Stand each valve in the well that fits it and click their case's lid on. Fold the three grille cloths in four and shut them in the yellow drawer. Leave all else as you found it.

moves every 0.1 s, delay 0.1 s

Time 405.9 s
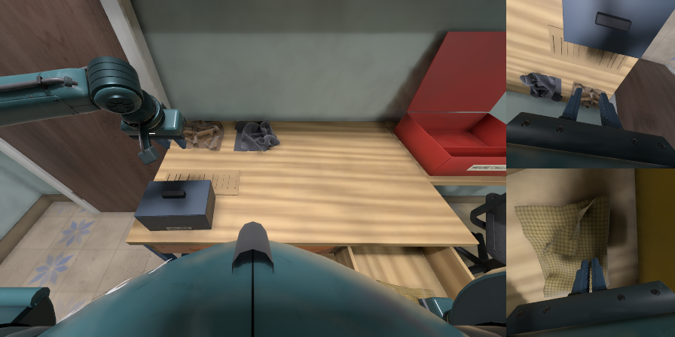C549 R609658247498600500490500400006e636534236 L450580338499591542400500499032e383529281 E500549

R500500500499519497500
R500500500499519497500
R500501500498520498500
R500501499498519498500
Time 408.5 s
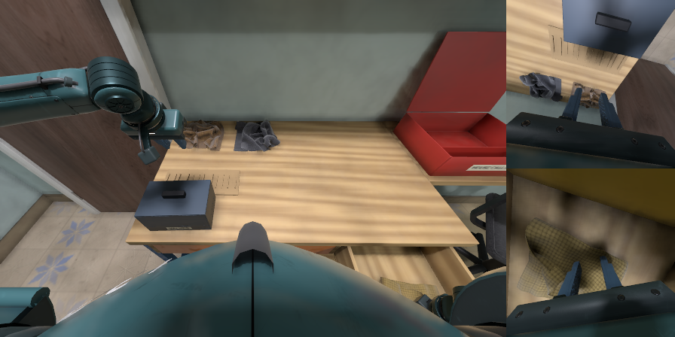C549 R611661249506599489413500450039e636540236 L450580338499591542400500499032e383529281 E500549

R505502503
R505502503500500500509
R505501503
R505502503500499499510
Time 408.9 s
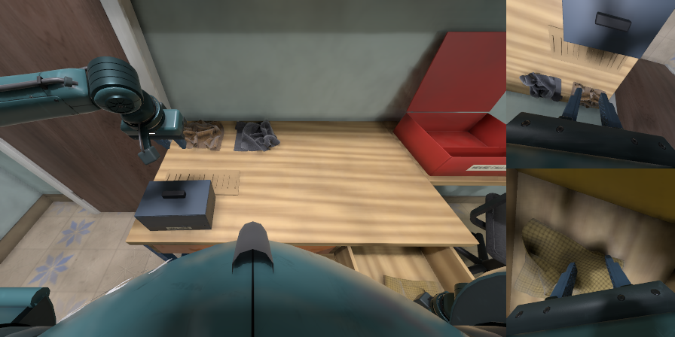C549 R613661250506599490413500450056e636539236 L450580338499591542400500499032e383529281 E500549

R505502503
R505502503500500500510
R506502504
R505502503500500500509
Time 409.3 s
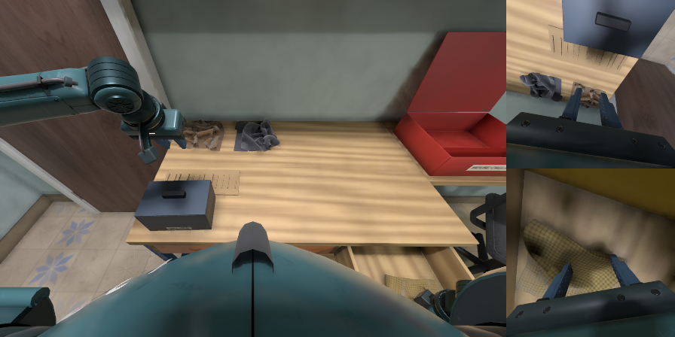C549 R615661251506599490413500450073e637539236 L450580338499591542400500499032e384529281 E500549

R505502504
R505502504500500500510
R505502504
R504502503500499500510
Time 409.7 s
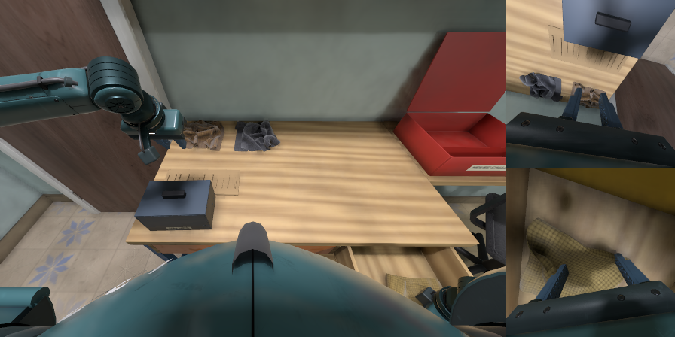C549 R617661253506599490413501450090e637539236 L450580338499591542400500499032e384529281 E500549

R505502503
R504502503500500501509
R505502503
R504502503
